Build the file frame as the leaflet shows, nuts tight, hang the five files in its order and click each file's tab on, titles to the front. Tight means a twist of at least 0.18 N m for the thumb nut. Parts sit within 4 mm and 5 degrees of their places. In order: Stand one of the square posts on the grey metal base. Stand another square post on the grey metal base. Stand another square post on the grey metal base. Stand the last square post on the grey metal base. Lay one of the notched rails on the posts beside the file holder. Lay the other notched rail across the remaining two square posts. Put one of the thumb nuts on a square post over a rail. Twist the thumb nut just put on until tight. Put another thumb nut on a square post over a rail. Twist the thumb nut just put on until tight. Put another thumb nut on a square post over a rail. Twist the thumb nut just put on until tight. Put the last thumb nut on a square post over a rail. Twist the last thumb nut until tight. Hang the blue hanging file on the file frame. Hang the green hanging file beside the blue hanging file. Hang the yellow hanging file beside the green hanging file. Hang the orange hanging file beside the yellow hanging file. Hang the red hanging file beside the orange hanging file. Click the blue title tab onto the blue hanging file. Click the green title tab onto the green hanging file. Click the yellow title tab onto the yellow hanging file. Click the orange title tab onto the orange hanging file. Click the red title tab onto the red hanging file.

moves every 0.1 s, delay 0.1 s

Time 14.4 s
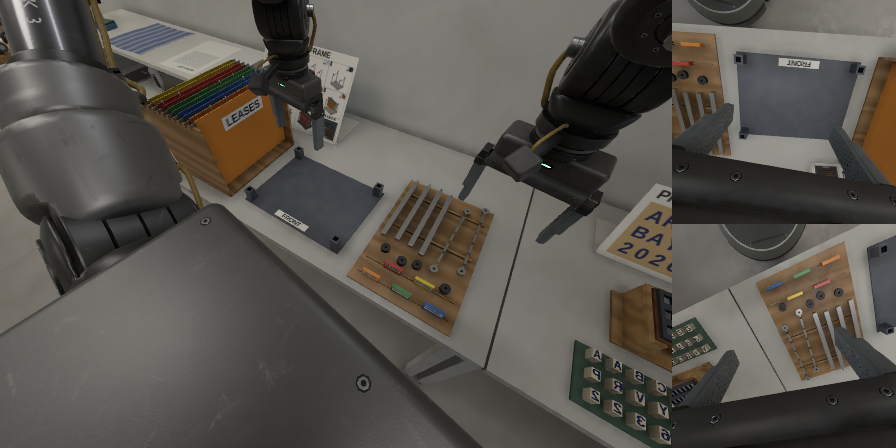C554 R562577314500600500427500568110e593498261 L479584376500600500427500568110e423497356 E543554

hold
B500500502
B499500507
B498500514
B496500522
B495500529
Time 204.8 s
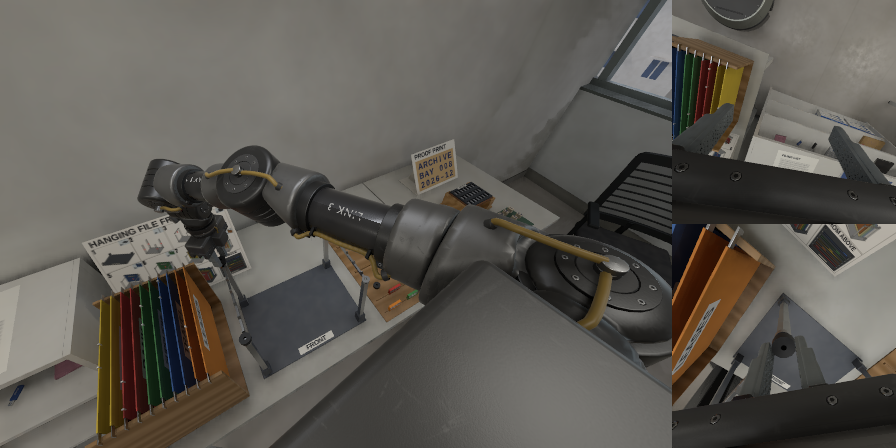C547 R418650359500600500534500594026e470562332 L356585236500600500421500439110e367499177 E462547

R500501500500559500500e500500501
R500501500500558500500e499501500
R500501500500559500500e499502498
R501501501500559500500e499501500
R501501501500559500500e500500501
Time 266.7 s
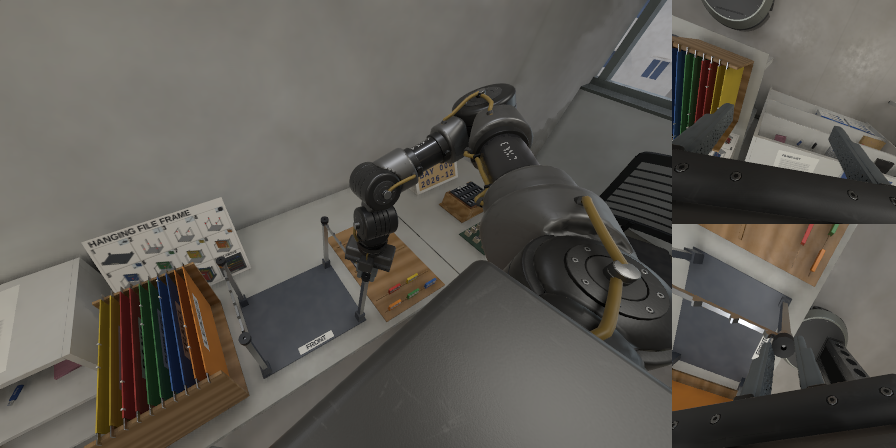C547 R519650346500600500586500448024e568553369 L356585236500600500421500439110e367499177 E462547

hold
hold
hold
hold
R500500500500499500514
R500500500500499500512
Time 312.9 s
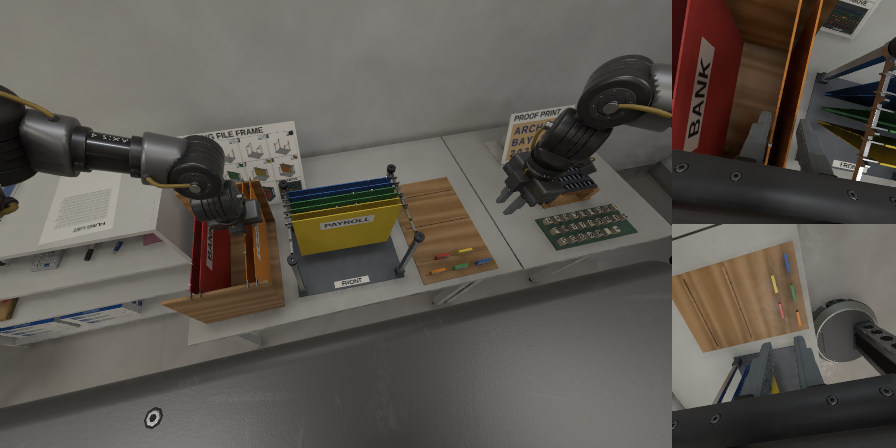C559 R602630343500600500520500402024e642543303 L439651343493594533598500521031e394550314 E488559

L500508500501500500500
L500504499
hold
L500500500
L500500500500500500469
hold
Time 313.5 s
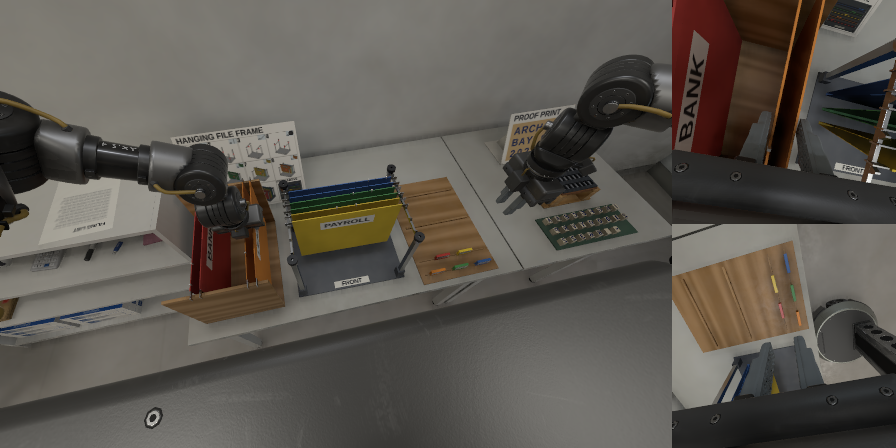C559 R602630343500600500520500402024e642543303 L439653343493594534598500521031e394552314 E488559

hold
hold
hold
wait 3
L500491500e499490502
L500481500e500482501
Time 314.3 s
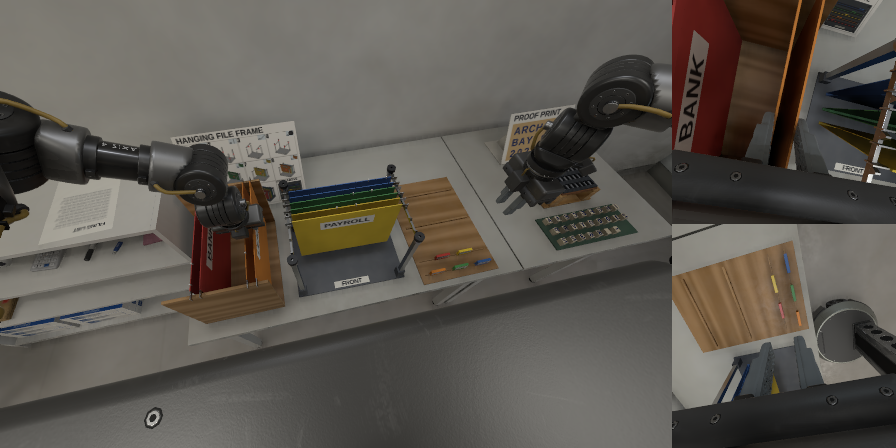C559 R602630343500600500520500402024e642543303 L439652343493594534598500521024e394551314 E488559

L500468500e499473500
L500459499e498467498
L500451500e498461496
L499445500e497456493
L500442500e495453490
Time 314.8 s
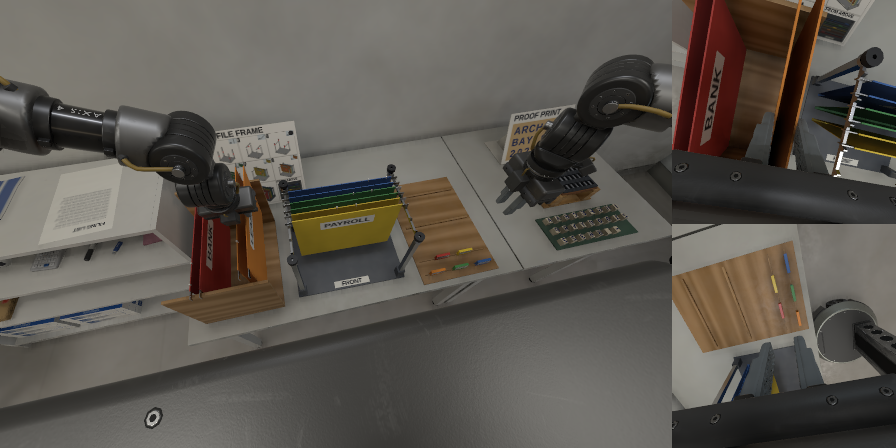C559 R602630343500600500520500402024e642543303 L439631343493594534598500521024e393534312 E488559

L500442500e497454488
L500443500e497456486
L500443500e497458484
L500443500e498457481
L501443500500501500500e503450477
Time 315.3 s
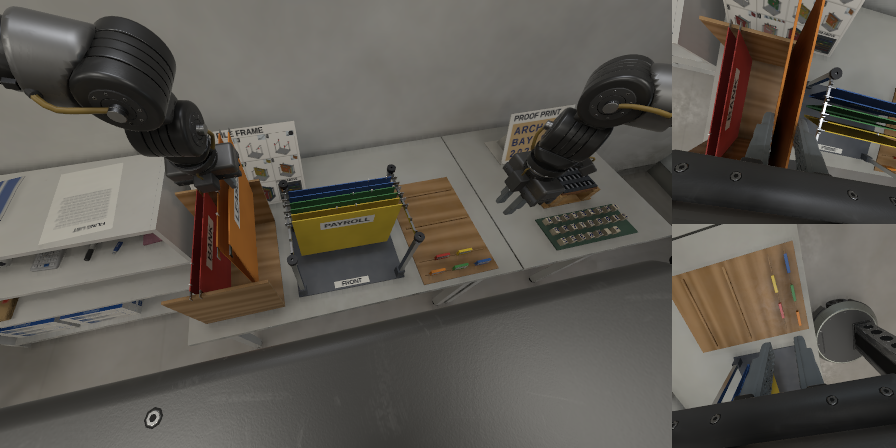C559 R602630343500600500520500402024e642543303 L439599343493594534598500521024e392511305 E488559

L505445500499504500500e506452476
L513449500498508500500e508462481
L527467500496517501500e513479493
L538487501495525501500e520492505
L545499502495530501500
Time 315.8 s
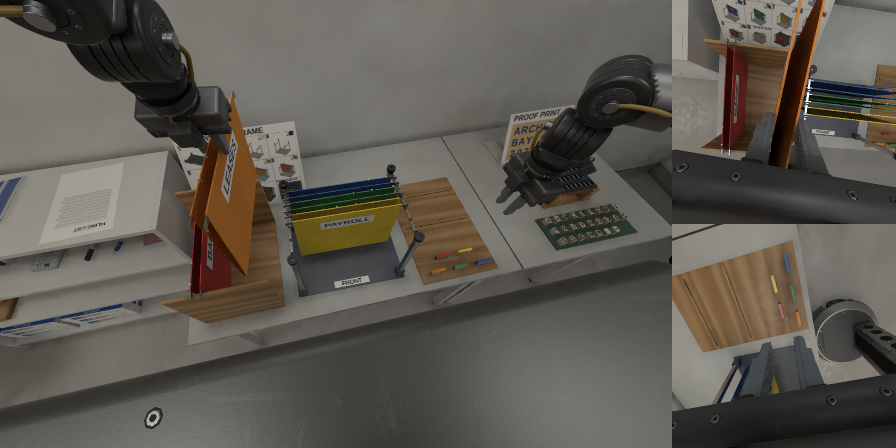C559 R602630344500600500520500402024e643543304 L449582343499595530600502499024e398496299 E488559

L546500503496530500500
L547500501497531500500e521509515
L545500500498530499500e521509514
L545500499499530498500
L546500500499531498500
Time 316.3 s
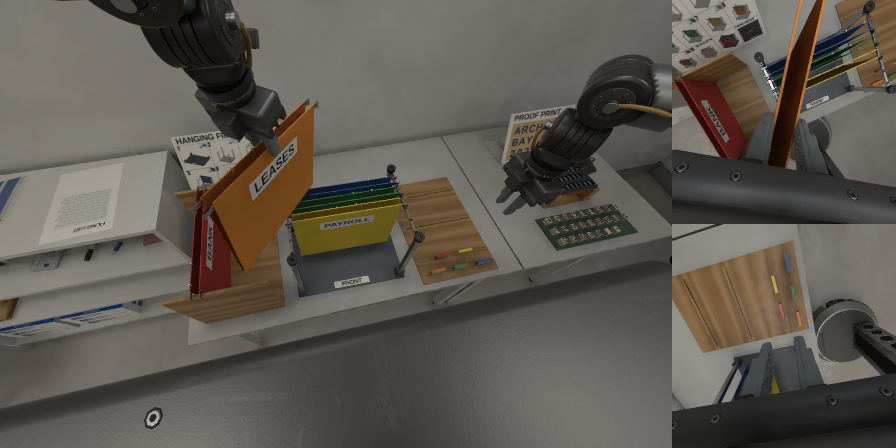C559 R602630343500600500520500402024e642543303 L473582343513597521585500447024e409499305 E488559

L546500501500531498500
L546499501501531497500
L546499501501530496500
L545500500502530496500
L545504500503530495500
